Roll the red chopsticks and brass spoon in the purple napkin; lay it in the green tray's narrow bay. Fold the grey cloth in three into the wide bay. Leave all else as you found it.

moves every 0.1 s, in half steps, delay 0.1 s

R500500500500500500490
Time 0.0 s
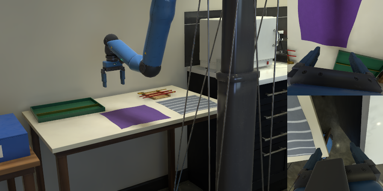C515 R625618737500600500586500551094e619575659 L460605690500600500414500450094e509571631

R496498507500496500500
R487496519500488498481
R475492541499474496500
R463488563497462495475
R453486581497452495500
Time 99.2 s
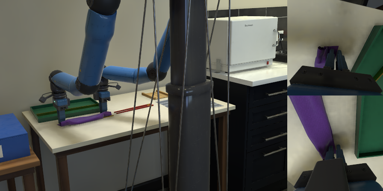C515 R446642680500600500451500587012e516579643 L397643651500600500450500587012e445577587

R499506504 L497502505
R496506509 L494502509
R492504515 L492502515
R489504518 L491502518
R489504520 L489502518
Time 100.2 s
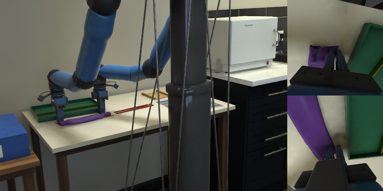C515 R442642686500600499451501587012e511575647 L394643657500600500451500587012e440573593

R500488498 L500486498
R504486493500500500516 L504486493500500500516
R507490487 L507490489
R510494484 L507494487
R510498486 L507498487
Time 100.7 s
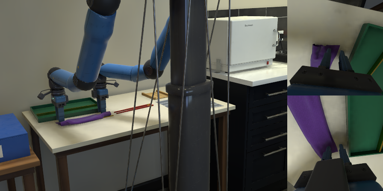C515 R444640684500600500451500587028e513577645 L395640655500600500451500587028e442574591

R505498489 L507500489
R504500493
hold
hold
hold
L498500501500500500496
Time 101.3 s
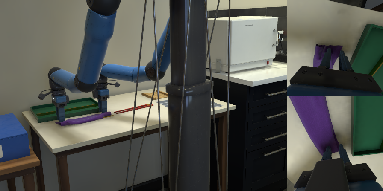C515 R444640682500600500451500587028e515578644 L395640654500600500451500587028e443575590

L493500502500500500488
R500500500 L491500502
R500502498 L491502504
R500504498 L491502504
R500504498 L491504504500498502500
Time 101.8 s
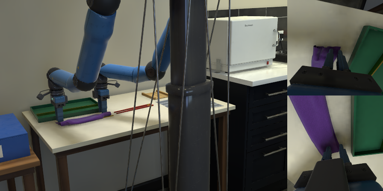C515 R444640682500600500451500587028e515578644 L393640655500600500451500587016e441574591

R500508500 L494508500
R500512500 L498512501
R500510500 L500512500
R500508500 L500508500
hold
